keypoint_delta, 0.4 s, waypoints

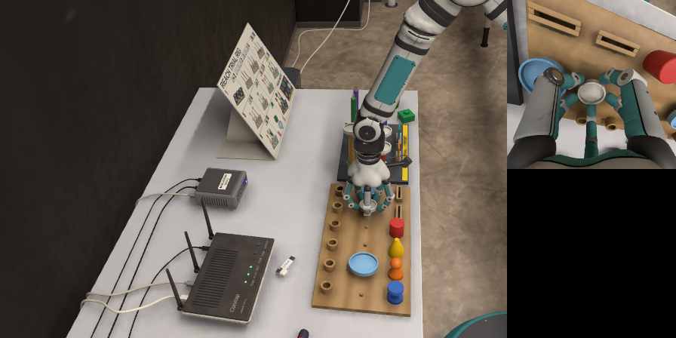R 197 1047 1180, 1 100 0, -74 0 -68, 48, tips 0 -32 147, 30 -10 147, 19 26 147, -19 25 147, -30 -10 147. Base. Camera 1087, -6 61 79, 99 10 0

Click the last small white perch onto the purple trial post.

R501500500482500484514499516t500519492i476508488m486480489r515479488l524508488 B500500501
